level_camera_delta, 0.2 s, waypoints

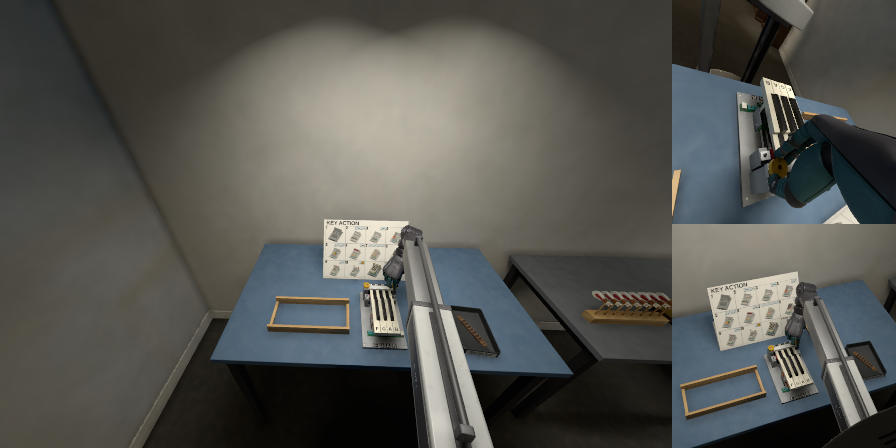R 256 757 660, 5 100 5, -69 7 -72, 20, tips 15 29 122, 24 64 123, 6 64 123, -9 31 78, -18 32 69. Base. Camera 872, 0 56 83, 100 0 0

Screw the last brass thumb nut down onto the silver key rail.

R500500500500533500484t502520493i498488497m500491496r500498494l502498493 B500500500
